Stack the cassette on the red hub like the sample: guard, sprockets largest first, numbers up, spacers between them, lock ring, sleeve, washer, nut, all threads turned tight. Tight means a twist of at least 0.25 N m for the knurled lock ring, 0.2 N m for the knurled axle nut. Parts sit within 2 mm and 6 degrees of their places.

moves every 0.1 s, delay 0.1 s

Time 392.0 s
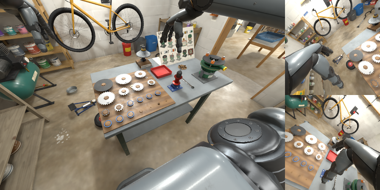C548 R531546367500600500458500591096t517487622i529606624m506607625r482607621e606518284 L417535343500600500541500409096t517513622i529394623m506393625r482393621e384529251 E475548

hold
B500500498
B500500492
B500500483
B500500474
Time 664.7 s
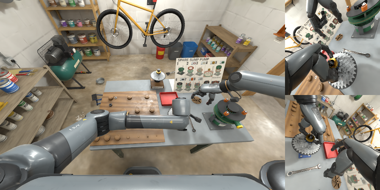C551 R587625344500600500420500561050t516501624i528591625m506544575r487540566e624536254 L558641329500600499447500415020t517479607i526429609m506455564r486457557e454598294 E500550

hold
L500501500
L500501500500503500500
L499500500500507500500
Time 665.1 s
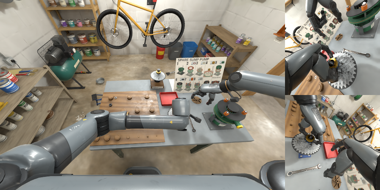C551 R587625344500600500420500561050t516501624i528591625m506544575r487540566e624536254 L558641329500600499445500416021t517479608i526429609m506455564r486457557e454598294 E500550

L500500500500516500500
L500500500500525500500
L500500501500535501500t500497500
L500500501500542501500i499506498e487473520
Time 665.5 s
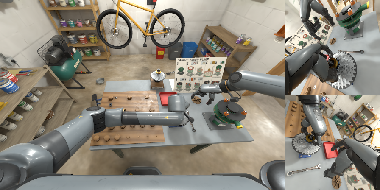C551 R588625344500600500420500561050t516501624i528591625m506544575r487540566e624536254 L558641329499600500419499441021t517479608i526429609m506455564r486457557e449594298 E500550

L500500501499546500500t500495499i499507498
L501500501499546500500t501494499
L501500501499544500500t501493498i500508497
L501500501499542500500t501491498i499509497
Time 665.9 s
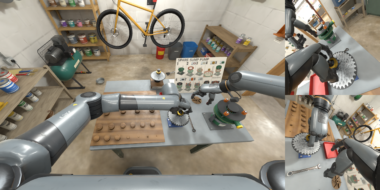C551 R588625344500600500420500561050t516501624i528591625m506544575r487540566e624536254 L559641329499600500400499505021t517479608i526429608m506455564r486457557e451580306 E500550

L501497500499528500500
L500494500
L500494500
L500495500500500500500t500490498i499510496
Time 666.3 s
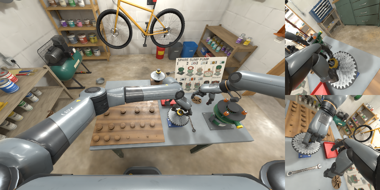C551 R587625344500600500420500561050t516501624i528591625m506544575r487540566e623536254 L559640329499600500404500529020t517479608i526430609m506455564r486457557e455578306 E500550

L500497499
hold
L500499500500499500500
L500498500500494500500
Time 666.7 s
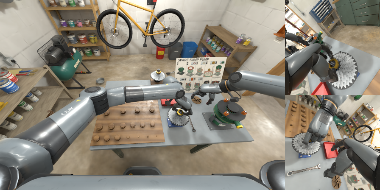C551 R587625344500600500420500561050t516501624i528591625m506544575r487540566e624536254 L559640329499600500404499529020t516479609i526430609m506455564r486457557e455577307 E500550

L499496500500486500500
L499496500500475499500
L499497500501466499500
L498497500501462499500t502490496i499511495e486517493
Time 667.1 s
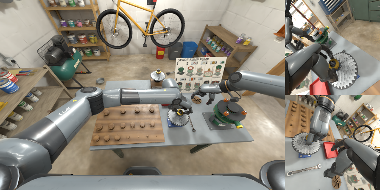C551 R587625344500600500420500561050t516501624i528591625m506544575r487540566e623536254 L558639329499600500400499494019t516478609i526430609m506455564r486457557e448579307 E500550

L499498500500461499500
L499498500500460499500
L499498500500460500500
L499498500500461500500
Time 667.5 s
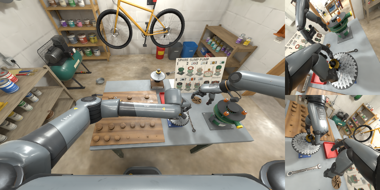C551 R587625344500600500420500561050t516501624i528591625m506544575r487540566e624536254 L558639329500600499420499439019t516479609i526430610m506455564r486457557e449590301 E500550

L498498500501463500500
L498498500501476500500
L499498500
hold
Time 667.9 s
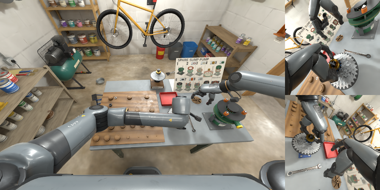C550 R587625344500600500420500561050t516501624i528591625m506544575r487540566e623536255 L558639329500600500447500415019t516479608i526431609m506455564r486457557e454594297 E500550

L499501500500500500500
hold
hold
L501500500
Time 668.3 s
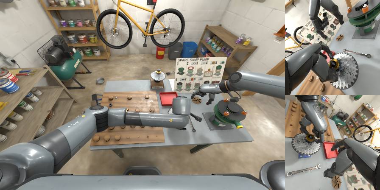C551 R587625344500600500420500561050t516501624i528591625m506544575r487540566e624536254 L558639329500600500447500415019t516479608i526431609m506455564r486457557e454594297 E500550

L501499500
hold
L500501500
hold
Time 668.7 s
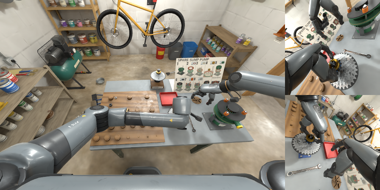C551 R587625344500600500420500561050t516501624i528591625m506544575r487540566e624536254 L558639329500600500447500415019t516479608i526431609m506455564r486457557e454594297 E500550

L500501500
hold
L500501500
hold
L500500499
L500501499
L500501500
hold
L500502500
L500502500500503500500e498497503
